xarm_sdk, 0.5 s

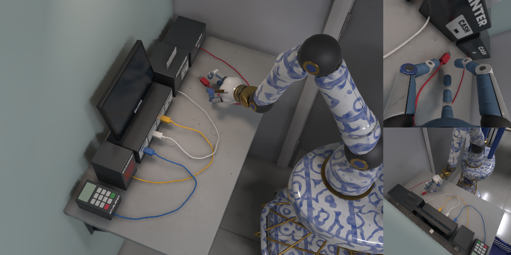R 476 -321 45, 57 -62 -54, -46 -78 42, 35, tips 0 -26 147, 22 13 146, -22 13 147. Camera 493 611 1300, 3 -51 -86, -100 -6 0
arm.set_servo_cartesian([476.5, -320.9, 44.5, 141.9, -46.8, -0.5])
arm.set_gripper_position(210)
arm.move_thumb(0.0, -25.7, 146.5)
arm.move_index(21.8, 12.5, 146.3)
arm.move_middle(-22.0, 13.4, 146.6)

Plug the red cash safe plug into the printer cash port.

arm.set_servo_cartesian([493.0, -338.2, 35.0, 141.8, -46.8, -1.0])
arm.set_gripper_position(211)
arm.move_thumb(0.0, -25.5, 146.6)
arm.move_index(21.8, 12.4, 146.4)
arm.move_middle(-21.5, 13.3, 146.6)
